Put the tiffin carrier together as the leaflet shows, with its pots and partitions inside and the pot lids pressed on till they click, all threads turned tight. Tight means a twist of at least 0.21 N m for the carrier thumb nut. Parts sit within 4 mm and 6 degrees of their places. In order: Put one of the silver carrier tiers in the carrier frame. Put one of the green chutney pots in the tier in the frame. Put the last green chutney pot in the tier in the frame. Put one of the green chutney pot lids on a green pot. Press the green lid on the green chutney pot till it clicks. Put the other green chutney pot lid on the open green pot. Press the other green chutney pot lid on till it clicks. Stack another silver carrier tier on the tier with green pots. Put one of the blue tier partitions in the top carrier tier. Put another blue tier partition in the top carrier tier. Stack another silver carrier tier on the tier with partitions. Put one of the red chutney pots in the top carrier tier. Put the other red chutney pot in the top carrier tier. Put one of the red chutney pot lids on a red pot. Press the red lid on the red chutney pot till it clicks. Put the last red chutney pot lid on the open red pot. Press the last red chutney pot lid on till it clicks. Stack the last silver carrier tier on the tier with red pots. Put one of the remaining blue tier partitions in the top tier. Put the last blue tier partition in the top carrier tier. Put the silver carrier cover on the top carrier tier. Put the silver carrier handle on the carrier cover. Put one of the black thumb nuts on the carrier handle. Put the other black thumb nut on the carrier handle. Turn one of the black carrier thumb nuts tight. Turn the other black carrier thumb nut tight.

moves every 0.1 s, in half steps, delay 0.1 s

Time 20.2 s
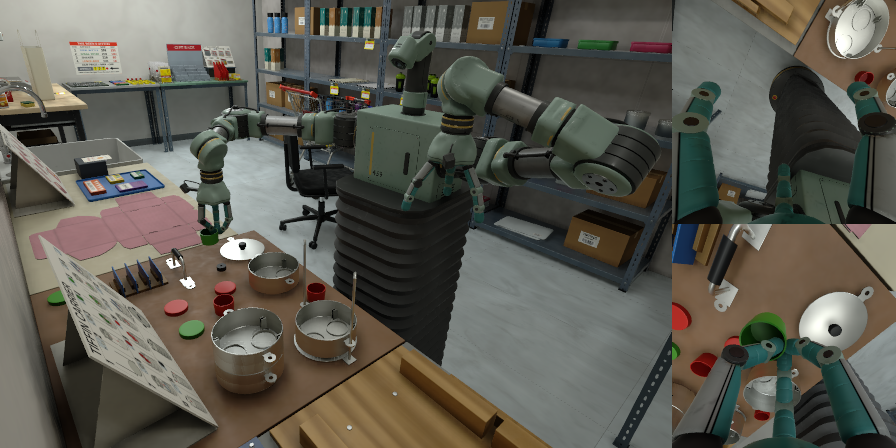C526 R422628502499600500570500571001t500491646i506504646m493504646e421567571 L559577440500600500402500481142t500582647i571459647m429459647e614541404

R602446405500502498500
R602446405
R602446405498504500500i493493495m509492494
R600446406
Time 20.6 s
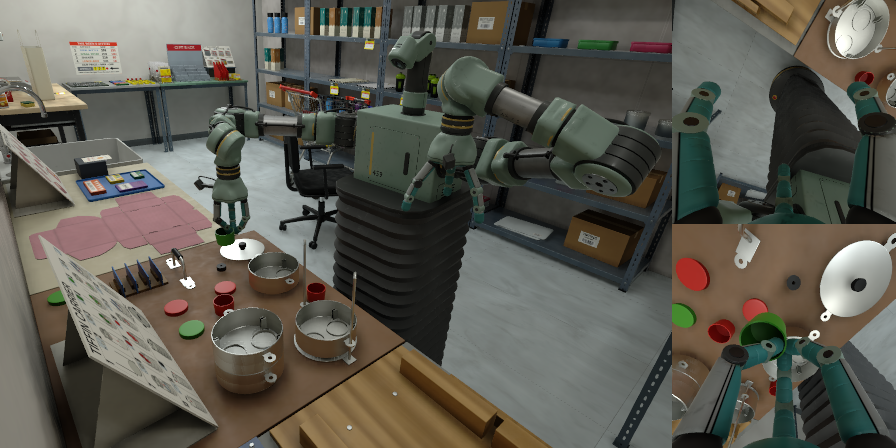C526 R438620487500600501571500570001t500491646i506504646m493504646e421563552 L559577440500600500402500481142t500582647i571459647m429459647e614541404

R600446404
R600446404500502498500
R602448407500502498500
R600446406
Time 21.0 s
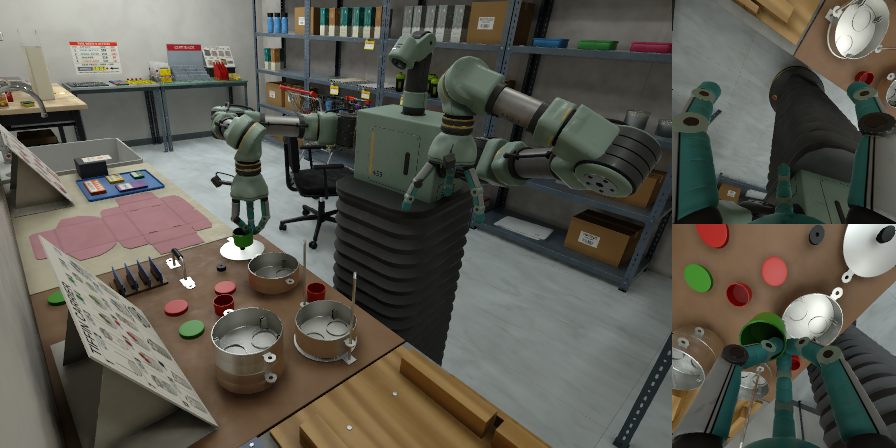C526 R454611471500600500572500569001t500491646i506504646m493504646e427559532 L559577440500600500402500481142t500582647i571459647m429459647e614541404

R600448406498502500500
R600446406498504500500i494493496m508492495
R600446406
R600446406
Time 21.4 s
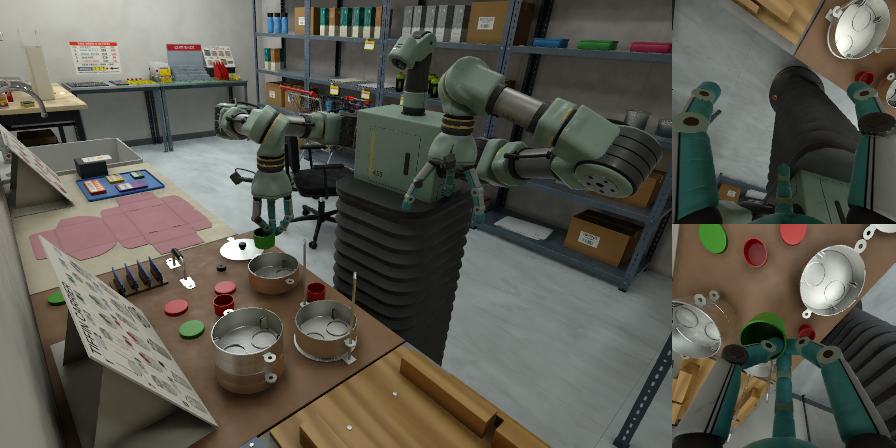C526 R470603455500600500574500568001t500490646i507504646m493504646e437553513 L559577440500600500402500481142t500582647i571459647m429459647e614541404

R600450406500502500500
R602458407
R597484410500504500500
R588524418
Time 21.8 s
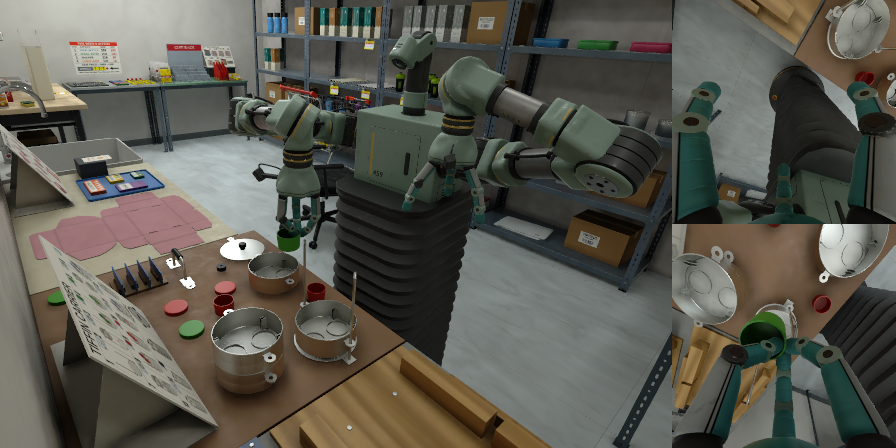C526 R487596439500600501574499567001t500490646i507504646m493504646e453547496 L559577440500600500402500481142t500582647i571459647m429459647e614541404

R568570437e566556437
R542610461498502500500e536588456
R519632483
R507642497498504500500t500510495i495493496m508492494
